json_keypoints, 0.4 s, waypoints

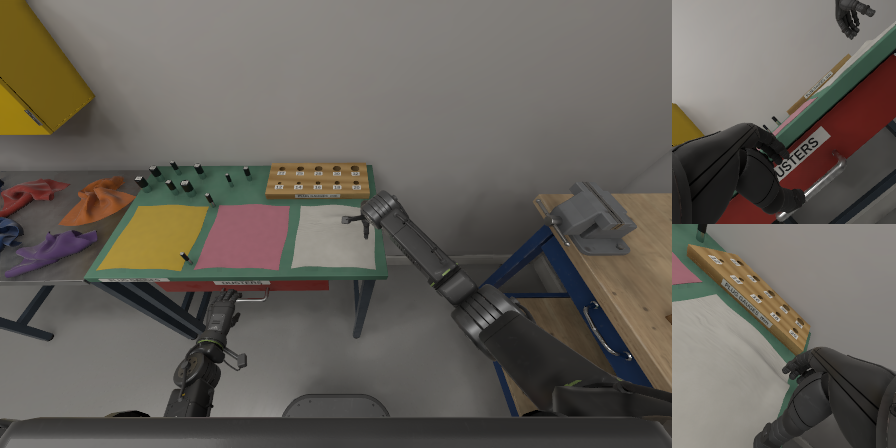R 607 -89 882, 0 0 -100, 100 0 0, 75, tips 12 -5 105, 18 83 106, 3 83 105, -10 83 102, -23 82 89. L 389 276 786, 57 -1 -82, -82 1 -57, 40, tips 13 -13 104, 17 -65 105, 4 -66 105, -11 -66 103, -23 -67 92. Base. Head 0 52. Camera 128 0 1496, 61 0 -79, 0 -100 0
{"right": {"points": [606.5, -88.8, 1001.6, 559.0, -88.7, 881.6, 654.2, -89.0, 881.6], "thumb": [12.2, -4.9, 104.7], "index": [17.8, 82.6, 105.5], "middle": [3.3, 83.0, 105.1], "ring": [-10.1, 83.0, 102.4], "little": [-22.8, 81.8, 88.7]}, "left": {"points": [319.8, 276.8, 884.6, 364.3, 276.4, 769.2, 413.2, 275.9, 803.6], "thumb": [12.6, -13.1, 104.4], "index": [17.4, -65.3, 105.4], "middle": [3.8, -65.8, 105.1], "ring": [-10.6, -66.1, 102.6], "little": [-23.2, -67.5, 91.9]}, "base": [0.0, 0.0, 0.000], "head": [0.000, 0.908]}

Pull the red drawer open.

{"right": {"points": [606.4, -88.3, 1001.7, 559.0, -88.3, 881.7, 653.9, -88.6, 881.7], "index": [18.3, 82.4, 105.5], "middle": [3.1, 82.9, 105.0], "ring": [-10.1, 83.1, 102.4], "little": [-22.7, 81.8, 88.7]}, "left": {"points": [324.5, 277.2, 875.5, 372.2, 277.0, 762.5, 414.4, 276.6, 792.0], "thumb": [12.6, -21.1, 103.4], "index": [17.4, -61.3, 105.4], "middle": [3.8, -63.8, 105.0], "ring": [-10.6, -64.1, 102.5], "little": [-23.2, -65.5, 91.9]}, "base": [-0.1, 0.0, 0.000], "head": [-0.002, 0.908]}
